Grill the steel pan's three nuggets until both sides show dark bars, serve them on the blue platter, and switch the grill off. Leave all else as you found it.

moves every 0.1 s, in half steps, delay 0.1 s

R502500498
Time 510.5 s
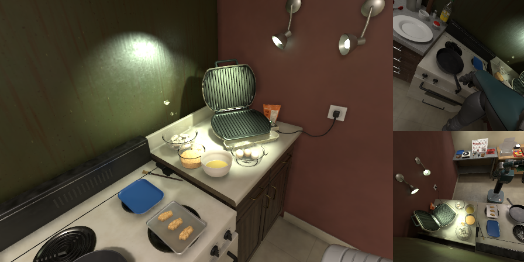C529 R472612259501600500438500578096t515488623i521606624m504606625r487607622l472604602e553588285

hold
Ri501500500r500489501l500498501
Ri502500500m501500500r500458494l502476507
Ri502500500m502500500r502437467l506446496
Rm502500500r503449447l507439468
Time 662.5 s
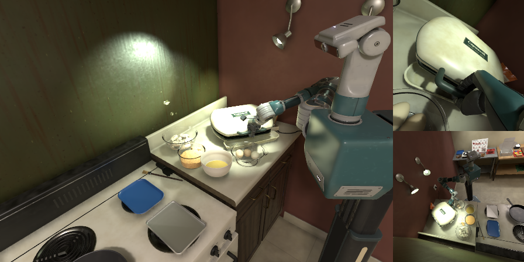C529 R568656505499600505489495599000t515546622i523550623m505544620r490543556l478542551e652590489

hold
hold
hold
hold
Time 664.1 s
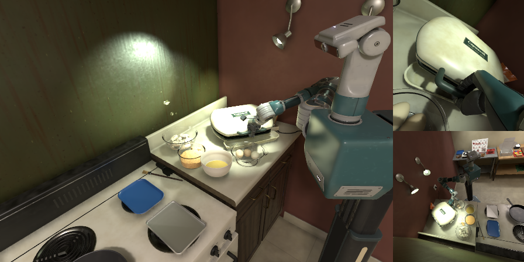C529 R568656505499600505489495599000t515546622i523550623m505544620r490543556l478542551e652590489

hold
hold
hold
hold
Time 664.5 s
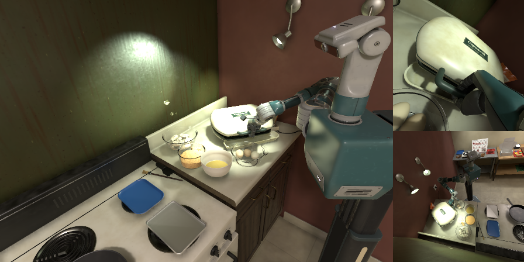C529 R568656505499600505489495599000t515546622i523550623m505544620r490543556l478542551e652590489

hold
hold
hold
hold
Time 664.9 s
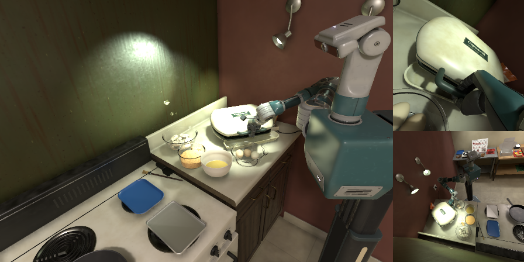C529 R568656505499600505489495599000t515546622i523550623m505544620r490543556l478542551e652590489

hold
hold
hold
hold
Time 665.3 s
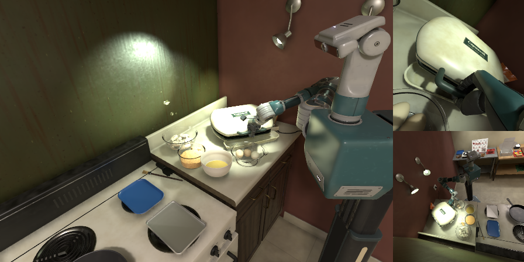C529 R568656505499600505489495599000t515546622i523550623m505544620r490543556l478542551e652590489

hold
hold
hold
hold
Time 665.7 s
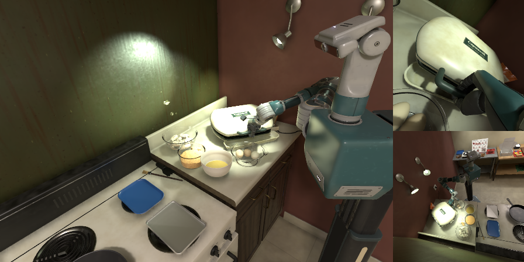C529 R568656505499600505489495599000t515546622i523550623m505544620r490543556l478542551e652590489

hold
hold
hold
hold
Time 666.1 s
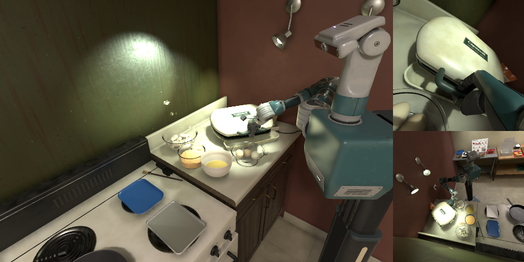C529 R568656505499600505489495599000t515546622i523550623m505544620r490543556l478542551e652590489

hold
hold
hold
hold
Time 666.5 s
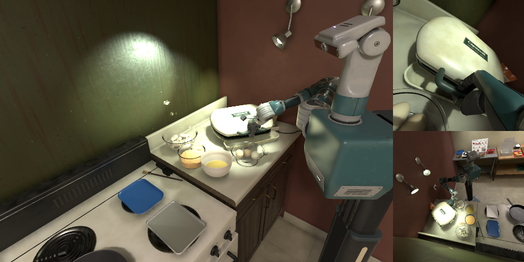C529 R568656505499600505489495599000t515546622i523550623m505544620r490543556l478542551e652590489

hold
hold
hold
hold
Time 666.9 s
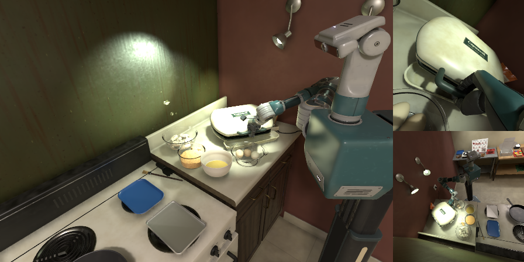C529 R568656505499600505489495599000t515546622i523550623m505544620r490543556l478542551e652590489

hold
hold
hold
hold
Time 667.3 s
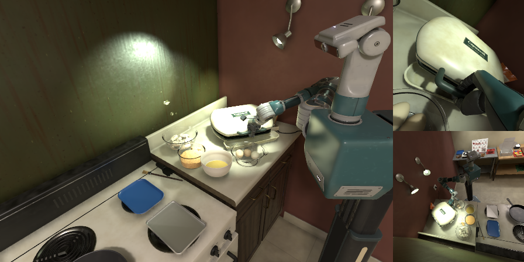C529 R568656505499600505489495599000t515546622i523550623m505544620r490543556l478542551e652590489

hold
hold
hold
hold
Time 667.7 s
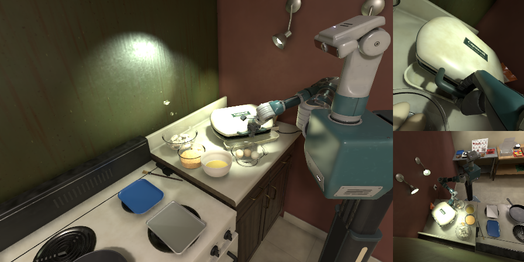C529 R568656505499600505489495599000t515546622i523550623m505544620r490543556l478542551e652590489

hold
hold
hold
hold
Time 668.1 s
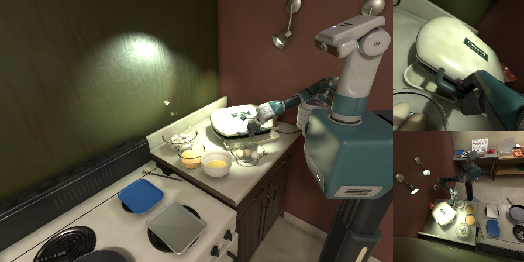C529 R568656505499600505489495599000t515546622i523550623m505544620r490543556l478542551e652590489

hold
hold
hold
hold
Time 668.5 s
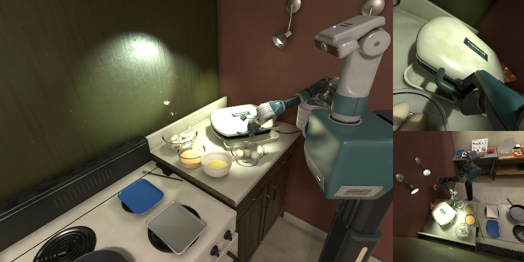C529 R568656505499600505489495599000t515546622i523550623m505544620r490543556l478542551e652590489

hold
hold
hold
hold
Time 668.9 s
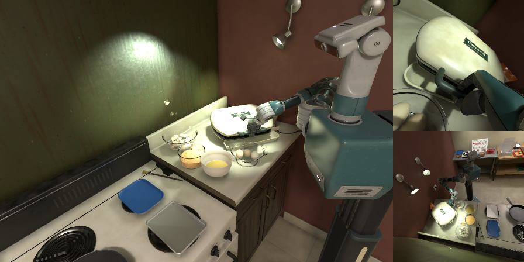C529 R568656505499600505489495599000t515546622i523550623m505544620r490543556l478542551e652590489

hold
hold
hold
hold
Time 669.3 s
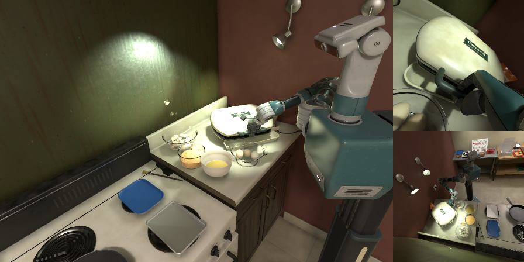C529 R568656505499600505489495599000t515546622i523550623m505544620r490543556l478542551e652590489

hold
hold
hold
hold
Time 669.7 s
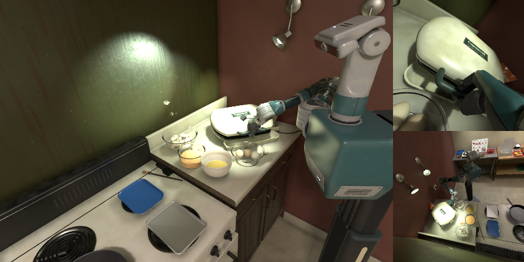C529 R568656505499600505489495599000t515546622i523550623m505544620r490543556l478542551e652590489

hold
hold
hold
hold
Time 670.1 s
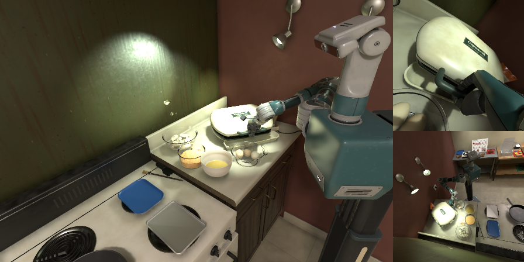C529 R568656505499600505489495599000t515546622i523550623m505544620r490543556l478542551e652590489

hold
hold
hold
hold
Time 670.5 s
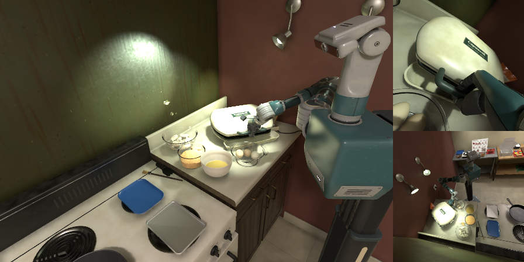C529 R568656505499600505489495599000t515546622i523550623m505544620r490543556l478542551e652590489

hold
hold
hold
hold
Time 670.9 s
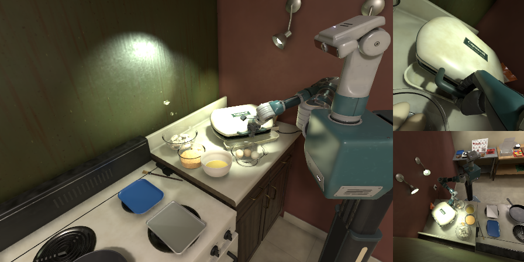C529 R568656505499600505489495599000t515546622i523550623m505544620r490543556l478542551e652590489

hold
hold
hold
hold
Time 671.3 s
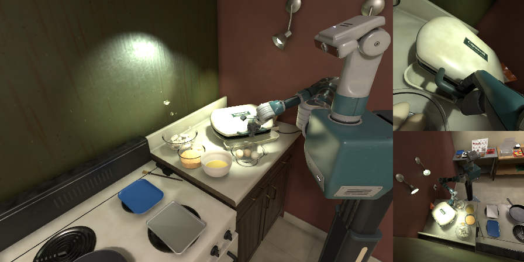C529 R568656505499600505489495599000t515546622i523550623m505544620r490543556l478542551e652590489

hold
hold
hold
hold
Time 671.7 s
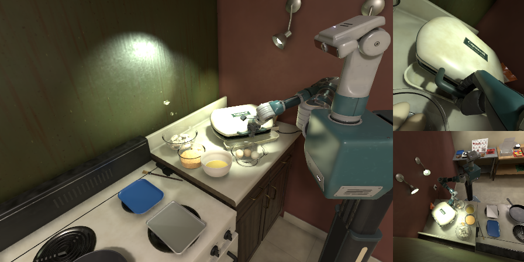C529 R568656505499600505489495599000t515546622i523550623m505544620r490543556l478542551e652590489

hold
hold
hold
hold
